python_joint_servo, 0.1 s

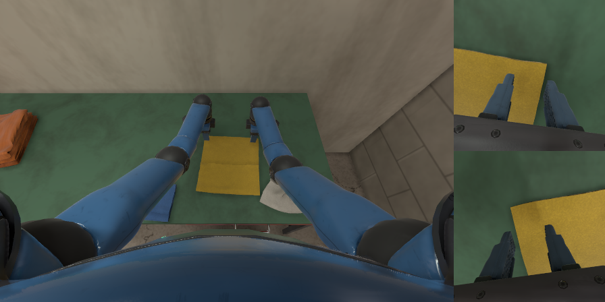R joints -8 36 52 0 -88 -78, 636 -137 882, 0 0 -100, -100 7 0, 44. L joints -11 41 43 0 -84 -83, 648 102 882, 0 1 -100, 100 -7 0, 43. Torso joints 759. Base. Head 0 60. Camera 97 0 1668, 50 0 -87, 0 -100 0
right.servo_j([-0.140, 0.633, 0.907, 0.002, -1.537, -1.359])
right.gripper.move(0.044)
left.servo_j([-0.199, 0.719, 0.751, -0.005, -1.470, -1.442])
left.gripper.move(0.043)
torso.move(0.759)
base.move(0.000, 0.000, 0.000)
head.move(-0.001, 1.051)

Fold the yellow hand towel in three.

right.servo_j([-0.140, 0.626, 0.940, 0.002, -1.564, -1.359])
left.servo_j([-0.199, 0.713, 0.784, -0.005, -1.497, -1.442])
torso.move(0.745)
